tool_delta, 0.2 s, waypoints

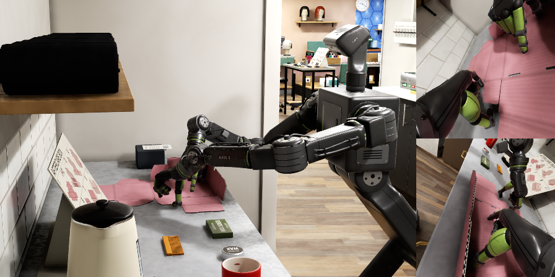R -44 564 1948, -3 100 0, -18 -1 -98, 74, tips 15 -14 122, 15 106 123, 7 44 74, -10 40 66, -21 39 59. L -132 568 1764, -24 97 1, 67 18 -72, 37, tips 15 -11 112, 15 -82 112, 6 -43 74, -10 -40 66, -22 -39 59. Base. Camera 576, 0 20 98, 100 0 0

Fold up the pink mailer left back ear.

R502499515501502500485t501505502i501500501m500500500r500500500l500500500 L505490504500500500501t502500501i500500501m500500501r500500501l500500501 B500500500
